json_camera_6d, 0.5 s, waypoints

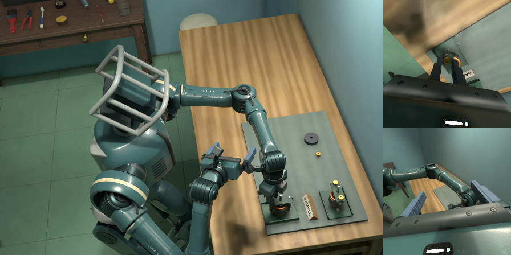R 129 64 1536, 45 -51 73, 87 9 -48, 110. L 280 245 1777, 9 66 75, 59 -64 49, 24. Base. Camera 1635, -10 -66 -75
{"right": {"position": [0.129, 0.064, 1.536], "rotation": [-0.176, -0.854, -0.490, 0.874, 0.094, -0.478], "gripper": 0.110}, "left": {"position": [0.280, 0.245, 1.777], "rotation": [-0.801, -0.400, 0.445, 0.592, -0.638, 0.492], "gripper": 0.024}, "base": [0.000, 0.000, 0.000]}

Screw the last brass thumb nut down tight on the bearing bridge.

{"right": {"position": [0.129, 0.064, 1.536], "rotation": [-0.176, -0.853, -0.490, 0.874, 0.094, -0.478], "gripper": 0.110}, "left": {"position": [0.280, 0.246, 1.777], "rotation": [-0.994, 0.001, 0.110, 0.071, -0.758, 0.649], "gripper": 0.024}, "base": [0.000, 0.000, 0.000]}
